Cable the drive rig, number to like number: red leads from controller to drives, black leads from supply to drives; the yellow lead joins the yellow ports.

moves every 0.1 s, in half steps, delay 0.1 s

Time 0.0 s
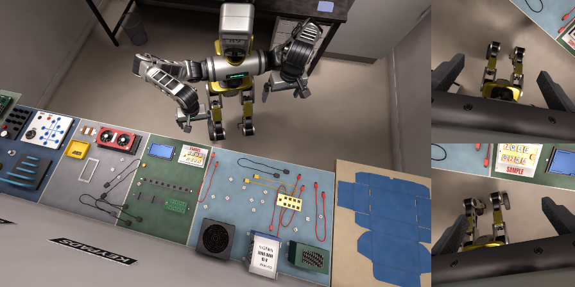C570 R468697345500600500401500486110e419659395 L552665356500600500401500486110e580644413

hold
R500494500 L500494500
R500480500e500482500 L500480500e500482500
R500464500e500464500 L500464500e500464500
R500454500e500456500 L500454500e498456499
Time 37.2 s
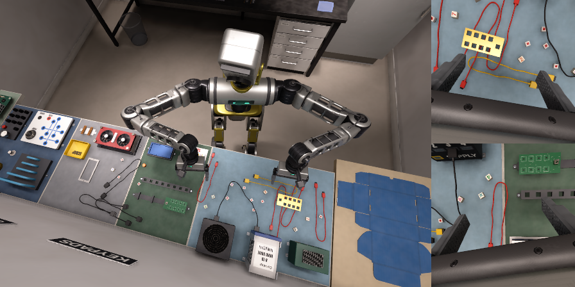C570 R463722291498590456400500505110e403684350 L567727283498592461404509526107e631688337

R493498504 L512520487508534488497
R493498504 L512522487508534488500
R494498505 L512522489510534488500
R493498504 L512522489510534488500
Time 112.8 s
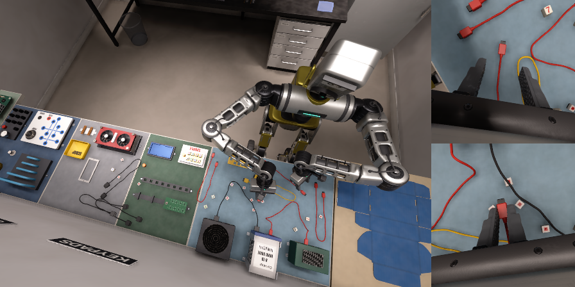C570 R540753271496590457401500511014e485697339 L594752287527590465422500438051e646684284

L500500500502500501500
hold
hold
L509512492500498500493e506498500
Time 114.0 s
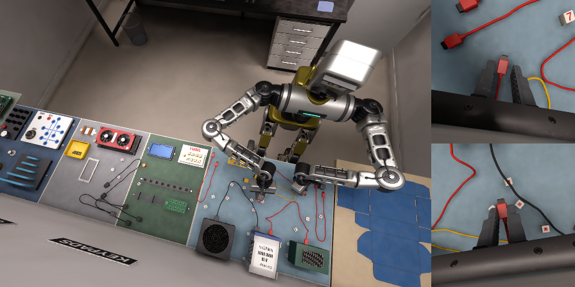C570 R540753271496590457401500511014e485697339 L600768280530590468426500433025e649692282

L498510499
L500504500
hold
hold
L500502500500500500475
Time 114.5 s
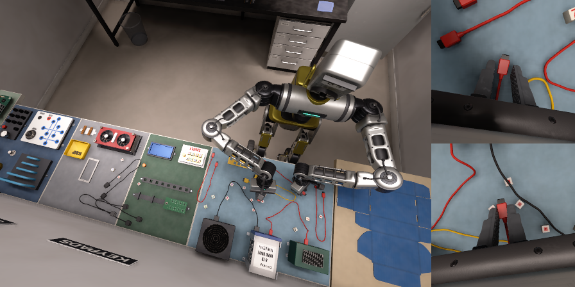C570 R540753271496590457401500511014e485697339 L600770280529590468426500433025e649694282

hold
hold
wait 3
L500494500
R499496502 L498484499
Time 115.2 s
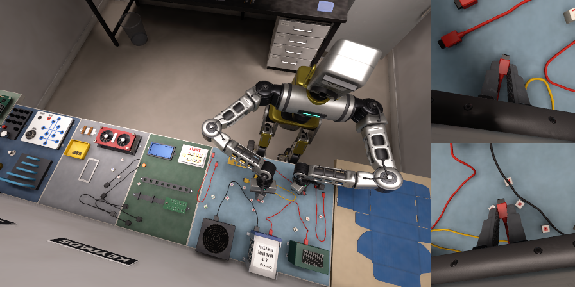C570 R540753271496590457401500511014e485697339 L600770280530590468426500433014e649694282

R498480506 L496462505499502502500e506470502
R496464507 L493440508501506504500
R495444511500502500500 L489422516504508507500
R493430517 L488412519505508510500
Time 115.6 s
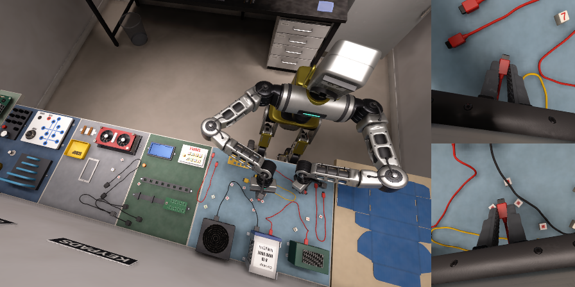C570 R540749272496590456401500511014e485695340 L599762281527590467424499434014e650688283

R492422519e494460515 L487406521503510511500
R492422521e493462517 L484406525503512511500
R491426524500502500500e489466522 L481410530504512514500
R487432532 L477414537504514516500
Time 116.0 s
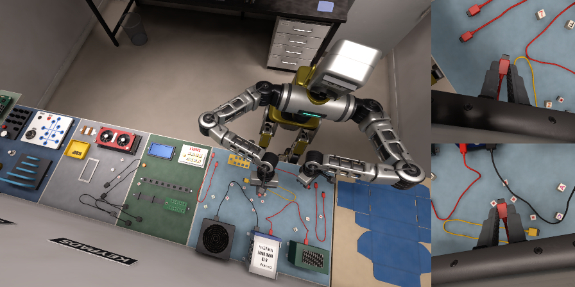C570 R538733276495590456401500512014e483688343 L596742286517593468420494440014e655678284

R484436539500502500500 L470418545504516516500
R480442546 L465420554503516518500
R478442548502502501500 L464422558503518520500e496462515
R480442546502504501500 L467424555503518520500e497462516
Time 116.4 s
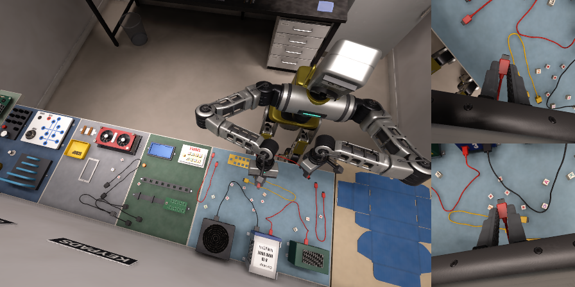C570 R535719285495590456401501513014e480683350 L590723296501595470415485450014e657670287

R487450538 L476434539502520515500
R495460526500502500500 L489446518498522508500
R507472506500504500500 L507462483494524500500
R515480492500506500500 L524476455492528493500
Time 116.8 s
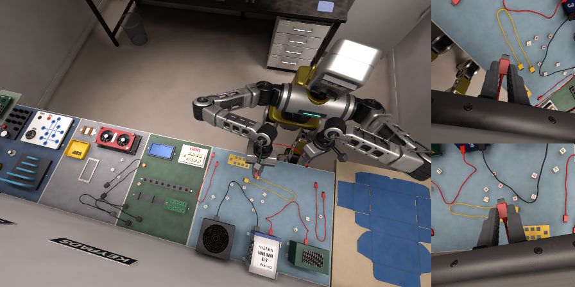C570 R532708293494590457401500515014e478679356 L585708304486595471410475463014e657664290

R522486483 L535486437491528489500
R523490480500504500500 L539490432487528486500
R523490480500506500500 L539490432486530485500
R523490480 L538488434487530486500
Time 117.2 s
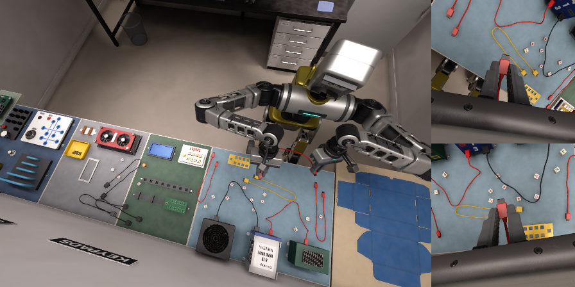C570 R536704290492590457402500518014e482676350 L591704292486593467403480485014e667667290

R525490480500504500500 L538488434487528486500
R523490480500506500500 L536490433488528484500
R522490481 L536490435488528484500
R520492483498504499500e520486483 L534490441489526486500
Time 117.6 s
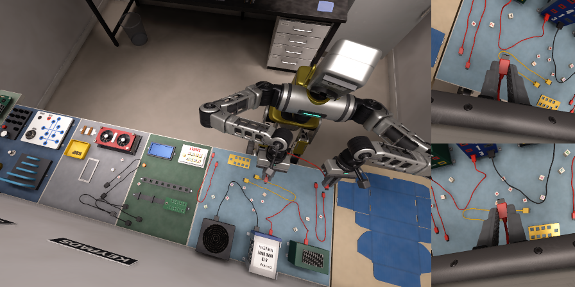C570 R541702286490590458403500522014e486673344 L599702278488592462401491508014e675671291

R515494486e515486490 L526492455493518490500
R511494491 L517496472494512492500
L506498487
L501498496
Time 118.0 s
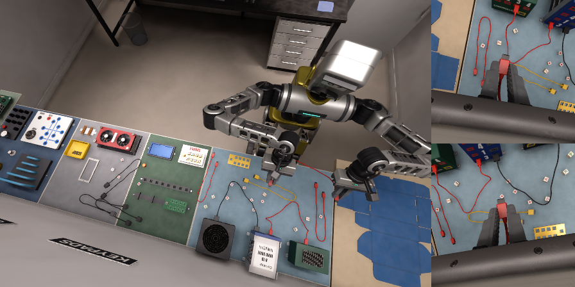C570 R544700283490590457403500524014e490670341 L605700268490590458403500523014e680673292

hold
hold
hold
R503512490 L500512492
R505526476 L500526479
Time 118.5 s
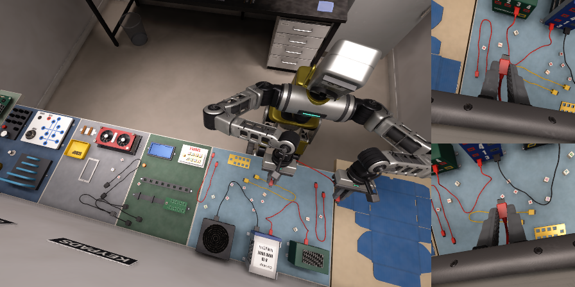C570 R545700282490590457403501524014e490670341 L605700267490590457403500524014e680673292

R510546459 L499546460e507520496
R512562443 L501562446
R515572436500500500500 L502572438
R516576432 L502574436
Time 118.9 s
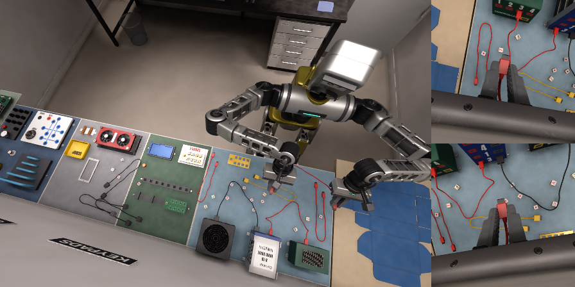C570 R546709274490590457403500524014e492674336 L605710259490590458403500524014e681677290

R518576432 L502576438
R518576432500500500500 L502576438499502502500
R516576432e538532461 L500574437
R516576432e542530462 L500574437
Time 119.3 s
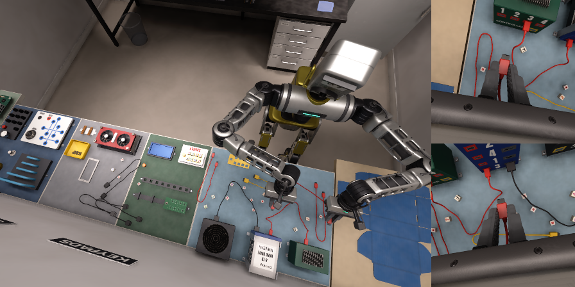C570 R550726259490590458403500524014e499683327 L606726245489590458403500524014e680687288

R515572434 L499572439498500499500
R514568439 L500568442
R507554448 L498552451
R502538459 L497538462e485512496
